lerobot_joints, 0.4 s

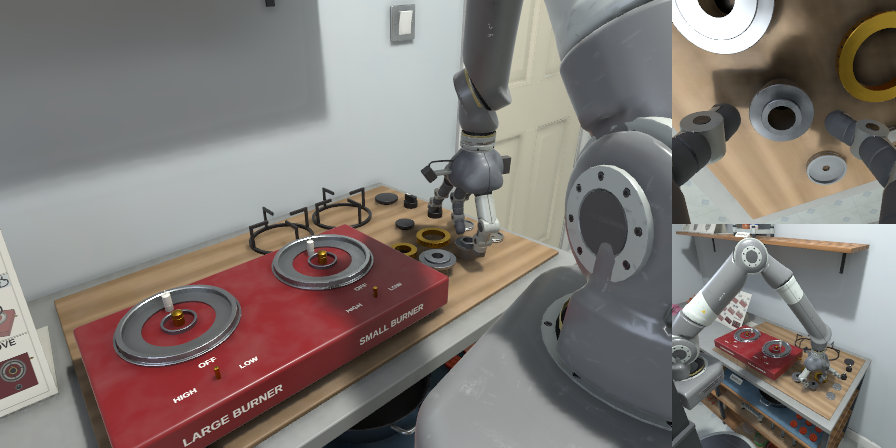R joints 39 38 -13 107 3 41 -34, 408 -407 876, 2 -2 -100, 79 -61 2, 64, tips 0 -45 176, 30 123 158, 0 42 178, -30 125 157. Torso joints 780. Base. Camera 46 322 1289, 64 -64 -43, -73 -68 -6
{"j1.pos": 39.4, "j2.pos": 38.1, "j3.pos": -12.6, "j4.pos": 106.7, "j5.pos": 3.2, "j6.pos": 41.0, "j7.pos": -33.7, "grip.pos": 42, "thumb_x.pos": 0.0, "thumb_y.pos": -45.4, "thumb_z.pos": 175.9, "index_x.pos": 30.3, "index_y.pos": 123.3, "index_z.pos": 158.3, "middle_x.pos": 0.0, "middle_y.pos": 41.9, "middle_z.pos": 177.9, "ring_x.pos": -30.3, "ring_y.pos": 125.0, "ring_z.pos": 156.5, "t1.pos": 779.7, "forward.pos": 0.0, "left.pos": 0.0, "turn_left.pos": 0.0}

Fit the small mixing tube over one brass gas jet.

{"j1.pos": 39.7, "j2.pos": 39.2, "j3.pos": -12.2, "j4.pos": 106.7, "j5.pos": 4.0, "j6.pos": 39.5, "j7.pos": -33.6, "grip.pos": 36, "thumb_x.pos": 0.0, "thumb_y.pos": -39.5, "thumb_z.pos": 174.9, "index_x.pos": 30.3, "index_y.pos": 124.9, "index_z.pos": 157.2, "middle_x.pos": 0.0, "middle_y.pos": 34.7, "middle_z.pos": 176.9, "ring_x.pos": -30.3, "ring_y.pos": 122.9, "ring_z.pos": 158.6, "t1.pos": 779.8, "forward.pos": 0.0, "left.pos": 0.0, "turn_left.pos": 0.0}
